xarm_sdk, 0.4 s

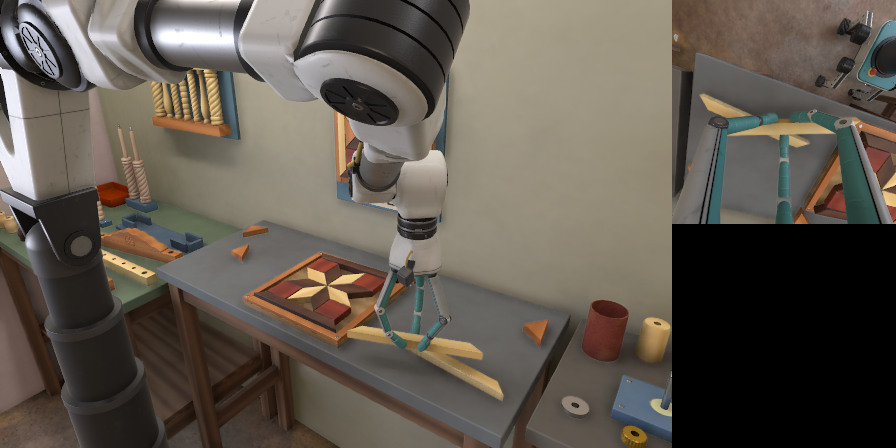R 327 -472 59, 0 0 -100, 19 98 0, 25, tips 0 -18 198, 16 8 199, -18 11 200. Base. Camera -253 -787 563, 71 58 -40, 62 -78 -4
arm.set_servo_cartesian([327.3, -471.5, 59.2, 179.9, -0.2, 169.1])
arm.set_gripper_position(120)
arm.move_thumb(0.0, -17.7, 198.3)
arm.move_index(15.6, 7.8, 198.5)
arm.move_middle(-18.2, 10.8, 199.8)
base.move(0.0, 0.0, 0.0)

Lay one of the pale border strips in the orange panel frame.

arm.set_servo_cartesian([361.6, -417.7, 60.4, 180.1, 0.2, 191.0])
arm.set_gripper_position(47)
arm.move_thumb(0.0, -15.0, 197.6)
arm.move_index(11.1, 6.4, 197.5)
arm.move_middle(-10.1, 4.9, 196.8)
base.move(0.0, -0.1, 0.0)
